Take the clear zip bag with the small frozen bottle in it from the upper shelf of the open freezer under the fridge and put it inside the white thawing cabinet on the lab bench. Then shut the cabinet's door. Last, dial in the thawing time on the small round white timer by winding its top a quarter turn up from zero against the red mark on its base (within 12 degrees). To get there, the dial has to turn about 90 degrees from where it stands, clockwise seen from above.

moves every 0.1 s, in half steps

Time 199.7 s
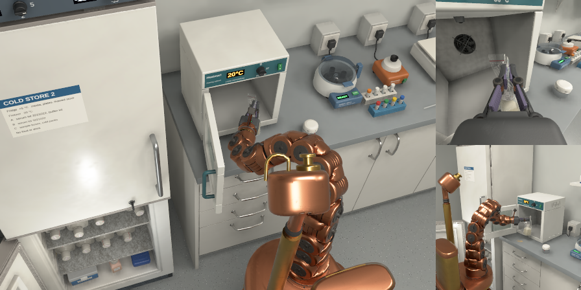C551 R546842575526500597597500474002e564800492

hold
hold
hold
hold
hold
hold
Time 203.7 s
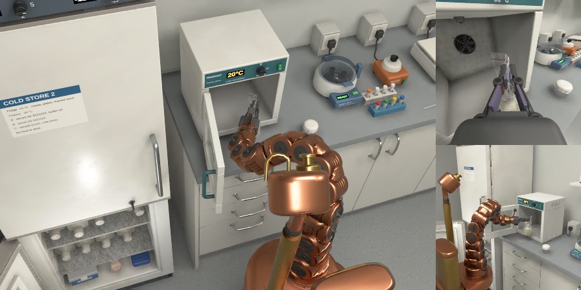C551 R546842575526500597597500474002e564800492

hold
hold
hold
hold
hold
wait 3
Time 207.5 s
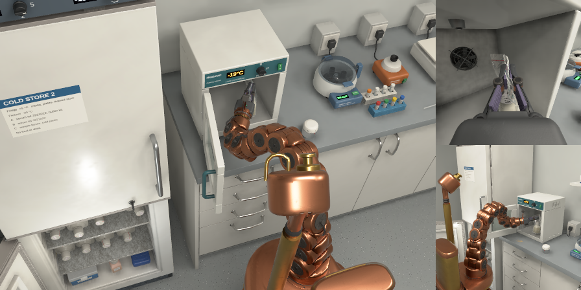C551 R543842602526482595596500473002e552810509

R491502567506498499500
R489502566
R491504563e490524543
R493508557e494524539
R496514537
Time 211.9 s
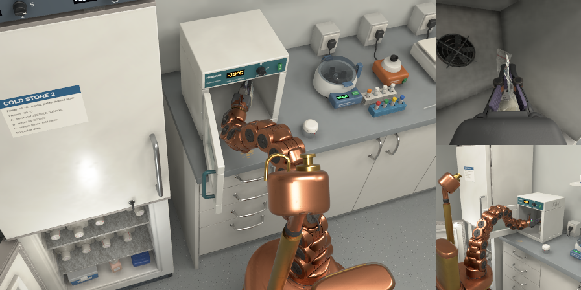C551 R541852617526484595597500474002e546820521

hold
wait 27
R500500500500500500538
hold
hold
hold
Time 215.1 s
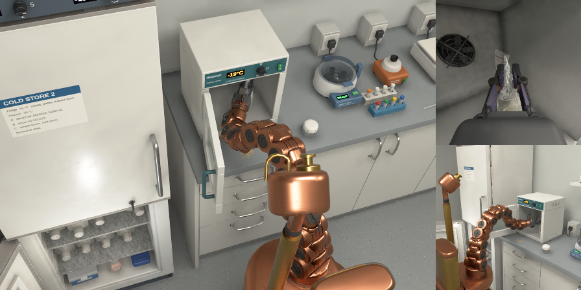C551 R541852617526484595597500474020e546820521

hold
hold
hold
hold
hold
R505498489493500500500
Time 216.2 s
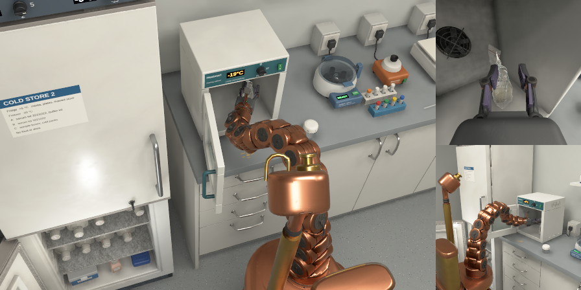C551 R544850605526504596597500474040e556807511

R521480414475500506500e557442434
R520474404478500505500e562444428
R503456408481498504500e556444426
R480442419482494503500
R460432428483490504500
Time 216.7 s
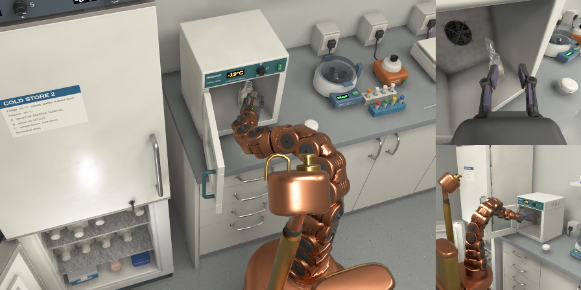C551 R545841582522524595597499477040e570792492

R454428431486488503500
R450428433486486503500e527460453
R447426434489484503500e527464460
R446430431489484503500e522468464
R443434429489484503500
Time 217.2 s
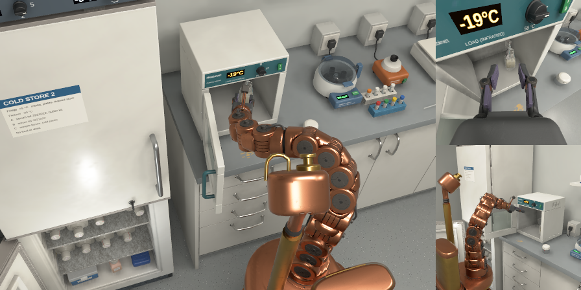C551 R532822564509535593600499491040e577782479

R440436430489482503500
R439444429490482501500
R435452426491482499500e489478472
R430458423491484499500e479480473
R425470420491484499500e470482472
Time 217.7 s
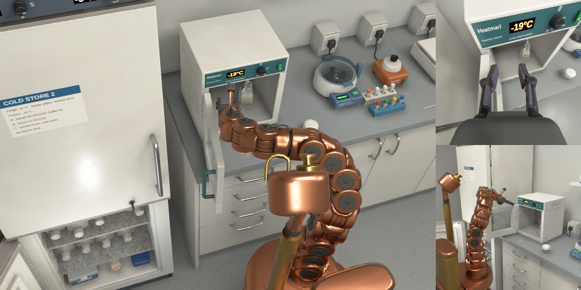C551 R515808544494544589600500507040e575775471

R423480419491484499500e465484469
R425494420492482497500e464490468
R427506417492482497500e464494468
R433518415492482497500e469498471
R441532414489482498500
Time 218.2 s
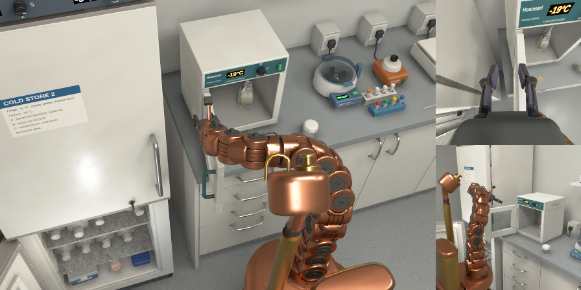C551 R496808522482551584598499522040e566773463

R458548417489482498500
R475560423489482498500
R489560439489484498500
R499550457491488499500
R503532476
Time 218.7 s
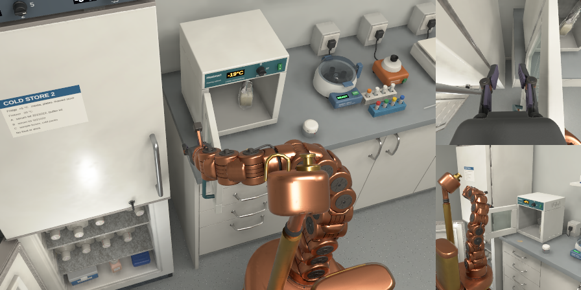C551 R489822504471558576593499536040e565774458

R501512491
hold
hold
R506502501
R530504505e531504519
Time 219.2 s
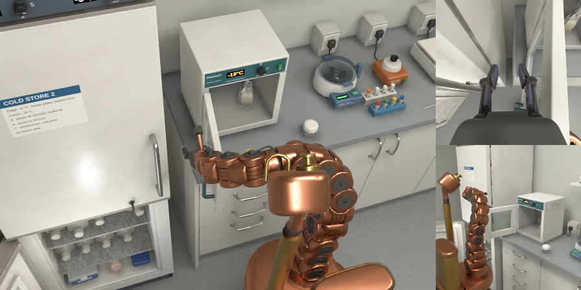C551 R489823503471559575593500536040e566774458

R559506508498500499500e555504525
R583504514498502499500e575502523
R597500518498506499500e586502521
R603500524497510498500e585506522
R601498530497512498500e583510526
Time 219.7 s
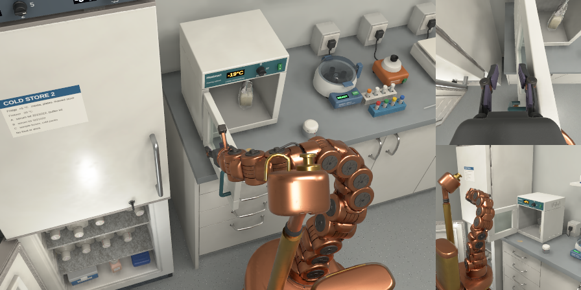C551 R508824506472559575594500535040e586776464

R598498540497512498500e578512530
R595498548497512498500e575516531
R590500556497512498500e571520530
R586500563497512498500e565522529
R577500569497512498500e555524529
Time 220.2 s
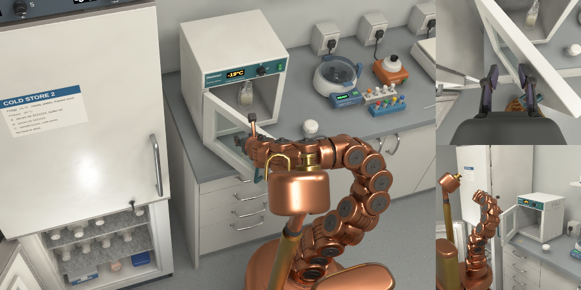C551 R535824520480562576597500525040e606781472

R570498577498512499500e549528528
R563498584498512499500e537526528
R556498587498512499500e529524525
R548500593498510499500e516518527
R538500597498510499500e505514529
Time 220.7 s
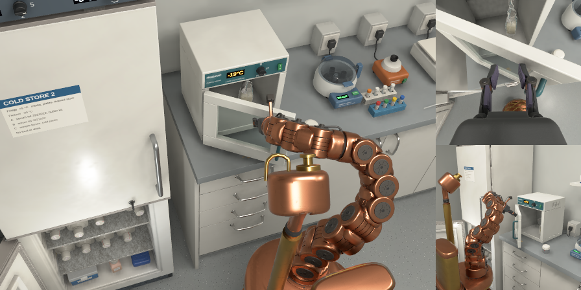C551 R550824541488564576599500516040e615787480

R529500601500510500500e492510535
R522500601500510500500e483506539
R511500592500510500500e474502538
R507498580500510500500
R501500562
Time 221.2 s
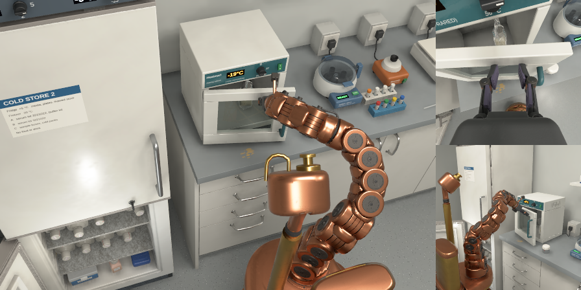C551 R556825566495566575600500507040e610789490

R498498548500504500500
R498498541502506501500
R494500536
R496498521
hold
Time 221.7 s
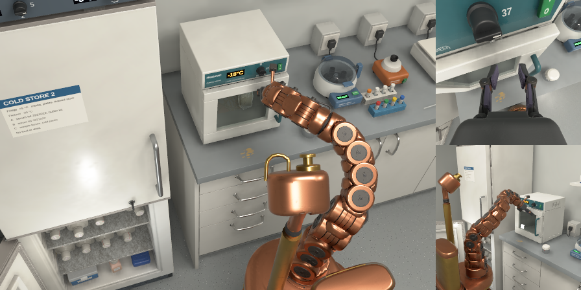C551 R555825576497566575600500504040e605788494

R500498500
hold
hold
R523496482498502499500
R549492467496504500504
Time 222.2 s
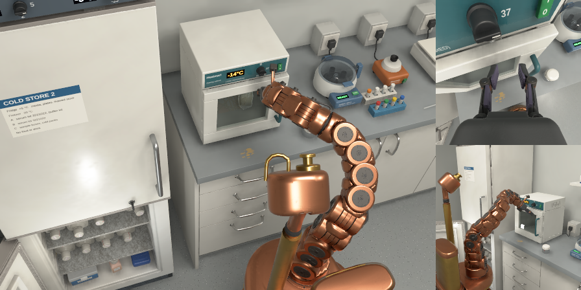C551 R556824574498566575600499503040e606788493

R580488474487510501500e554504489
R596492497480514502508e548504506
R606498515473520502500e534498517
R606504524471522501509e518492523
R597520530468522501500e505496534
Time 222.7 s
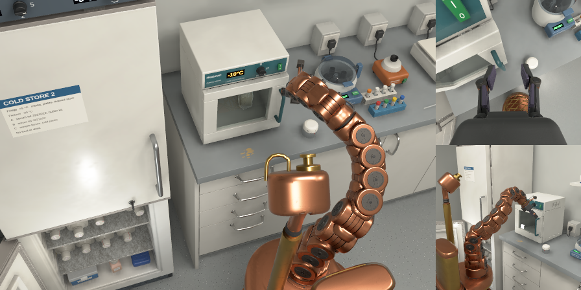C551 R581823574506578562599501490053e618788494

R590534530467522503511
R579550533466522505500
R570558532468522506511
R554558527474518505500
R539552520478516505500
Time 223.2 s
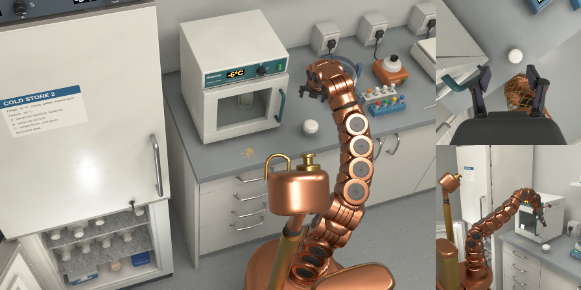C551 R602835582509593536596502472071e615790505

R529550518479514503504
R520540513485510502500
R509528508490508501500
R506522506494506501500
R504522505493506500500
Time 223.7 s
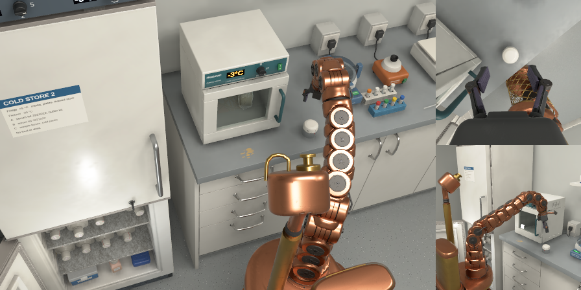C551 R607845584508597523593501463075e606793513

R505522503492506502500
R504520505493506503500
R508518503494504501500e458512518
R505520503493504500503e475512522
R505534503489506503503e478520531
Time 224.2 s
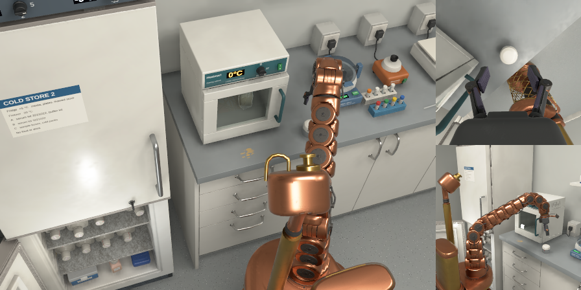C551 R608850585506599516591501459075e596796518

R502546504487510506503e483528539
R501548503487510506500e489530536
R501550503487510506500e502528534
R498548503487510506500e505526534
R501544503489510507500e513522529
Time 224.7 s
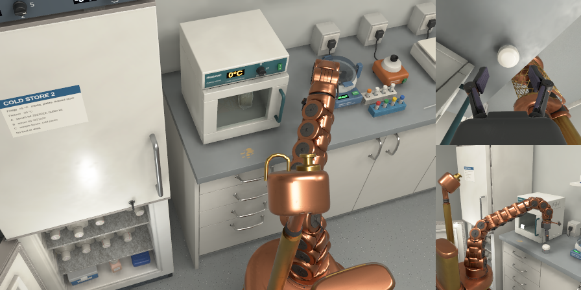C551 R608863586503600503587499451078e594803528

R500528500
R501508498498502503500
hold
hold
hold
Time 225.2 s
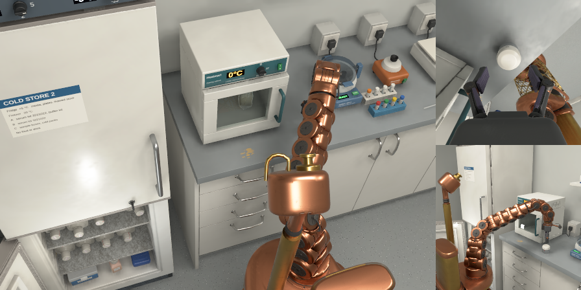C551 R608867586500600500586500449078e595805530

R500524500e521502497
R500546500498498499500e539504494
R500548500e543504492
R500540500e539502494
R502534501e533502497
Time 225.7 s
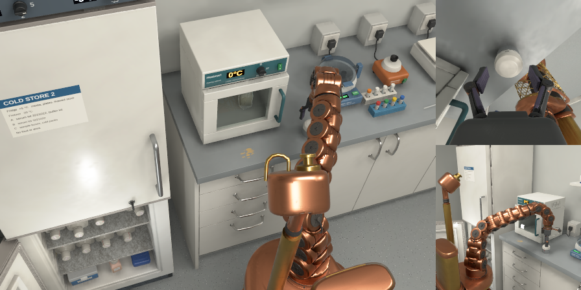C551 R608876586501600499586499450078e602806529

R500530500502500501500e527502498
R498518499e518500497
hold
hold
R500500500500500500474
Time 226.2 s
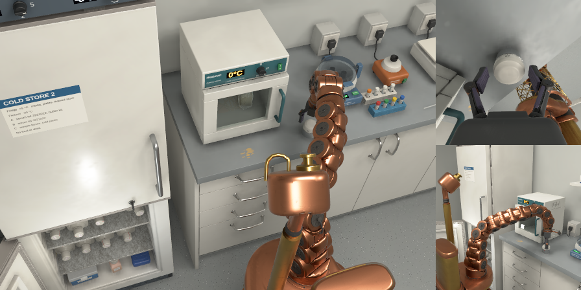C551 R608880586501600500586499450078e606806529

R500500500
hold
hold
hold
hold
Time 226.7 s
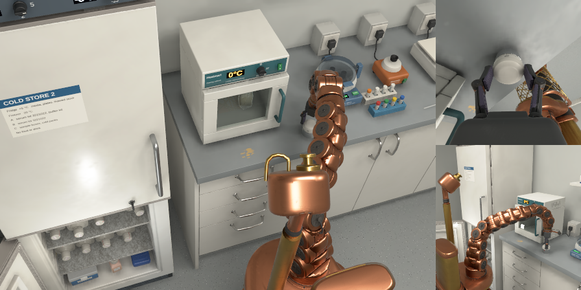C551 R608880586501600500586499450061e606806529

hold
hold
R500502500
R500510500
R500516500499502502500
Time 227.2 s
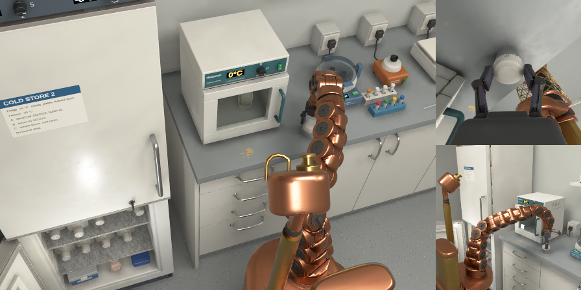C551 R608880586501600500586499450061e606806529

R500518500499512502500
R500518500500526500500
R500518500500546500500
R500518500500562500500
R500518500500574500500
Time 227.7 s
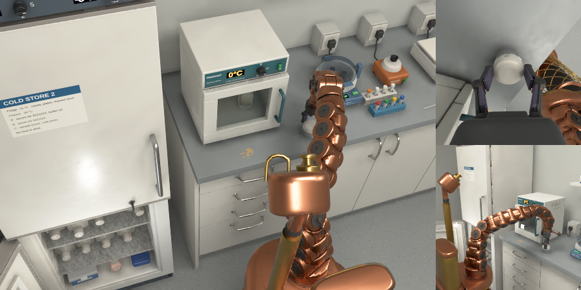C551 R608880586501600500567500426061e605806529

R500518500500580500500
R500518500499586502500
R499518502499588502500
R499518502500588500500e505508503
R499518502498584499500e507502504
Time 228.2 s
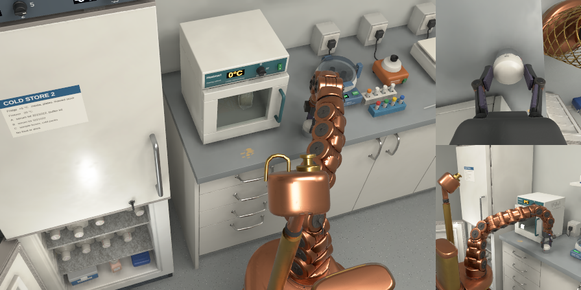C551 R608880586500600500497500400061e605807529

R499518502498578499500
R499518502500572500500
R499518502500556500500
R499516502500538500500
R499512502500520500500
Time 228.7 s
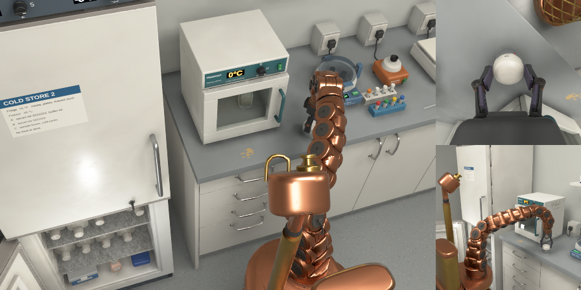C551 R608880586500600500445500416061e605807528

R499508502
R499506502
hold
hold
R500508504500502500517
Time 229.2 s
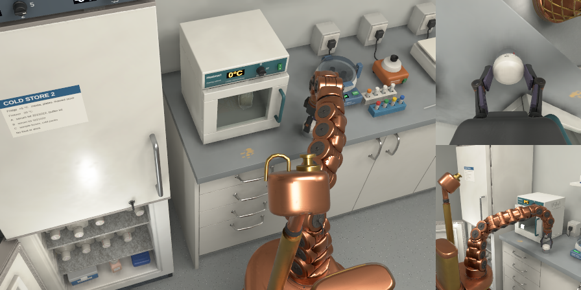C551 R608880586500600500442500418061e605807528

R499508506
R499486506
R501456503502500501500
R499440502
R500438500
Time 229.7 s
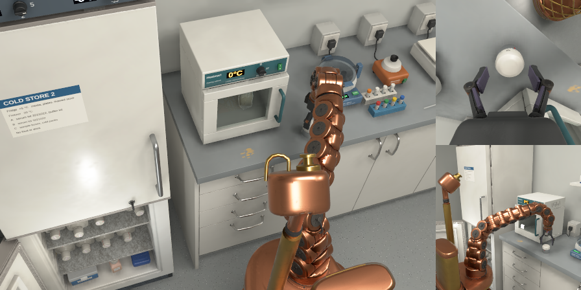C551 R608873587500600501442500419078e603804529

R500434500
R502432501e480470506
R498442499e490470505
R502458501e496478507
R499478502e499488506
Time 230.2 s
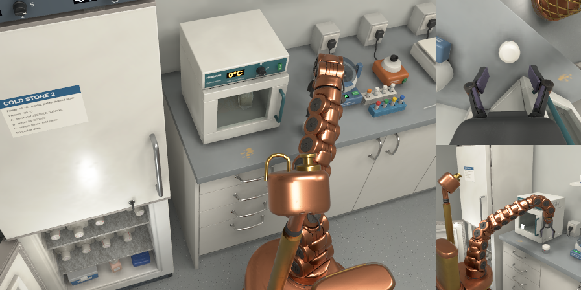C551 R608858587500600501442501419078e599797529

Re501496503
hold
hold
hold
hold
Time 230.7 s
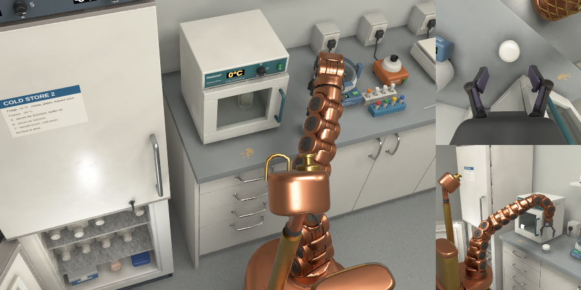C551 R608857587500600500442500419078e599796530

hold
R503502499
hold
hold
hold
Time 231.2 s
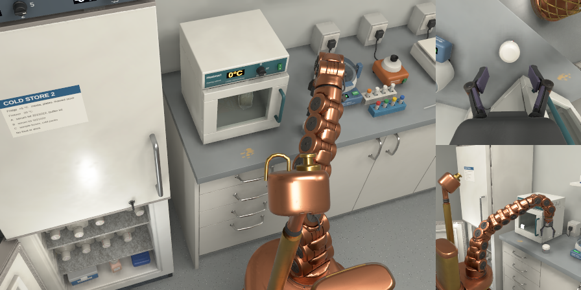C551 R608857587500600500442500419078e599796530

hold
hold
hold
hold
hold
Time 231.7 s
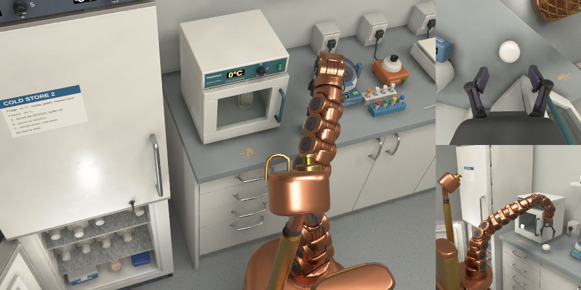C551 R608857587500600500442500419078e599796530

hold
hold
hold
hold
hold
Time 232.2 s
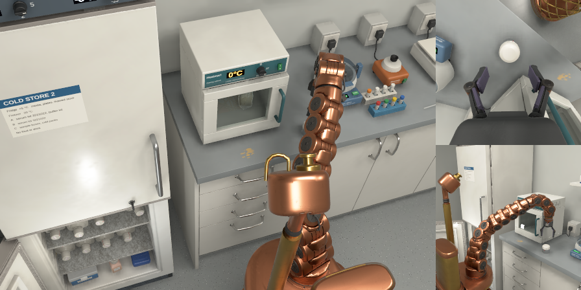C551 R608857587500600500442500419078e599796530

hold
hold
